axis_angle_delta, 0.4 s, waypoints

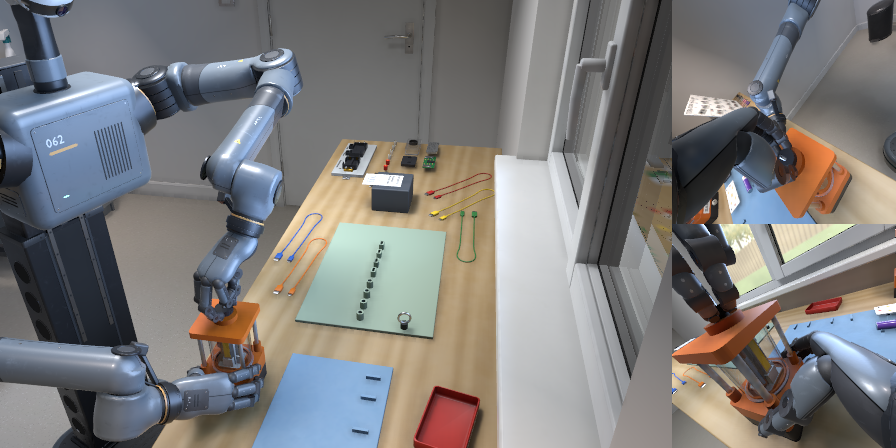R 527 -86 59, -40 77 -50, 89 45 0, 92, tips 17 -10 122, 28 99 124, 6 100 125, -17 98 122. L 513 -60 191, 0 1 -100, 4 100 1, 23, tips 17 -26 123, 25 -65 124, 6 -66 124, -14 -43 56. Base. Camera 1133 -595 797, -50 71 -49, 83 56 -3

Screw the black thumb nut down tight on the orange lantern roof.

right position: 0.0 -0.1 -0.3; rotation: -0.36 0.59 0.72 0.3; gripper: 7.8; thumb: -0.1 2.3 0.3; index: 0.5 -1.8 0.2; middle: -0.1 -0.9 0.0; ring: -0.6 -0.5 0.1
left position: 0.2 0.0 -0.1; rotation: 0.00 0.01 -1.00 47.0; gripper: 0.8; thumb: 0.2 -2.4 -0.8; index: -0.1 1.2 -0.4; middle: 0.0 1.1 -0.5; ring: 0.0 0.0 0.0
base: 0.0 0.0 0.0
